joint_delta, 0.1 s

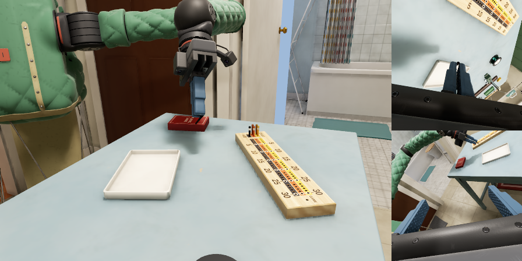R joints 50 35 -22 120 -73 78 1, 647 -85 1058, -4 92 -39, 93 -11 -36, 110. L joints 103 73 -102 113 -102 54 -48, 795 415 888, 57 -21 -80, 82 1 58, 4. Torso joints 482. Camera 1279 232 1038, -88 32 -35, 35 93 -3

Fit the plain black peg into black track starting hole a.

R502500500500501501502500 L531498478513417587330497 T498
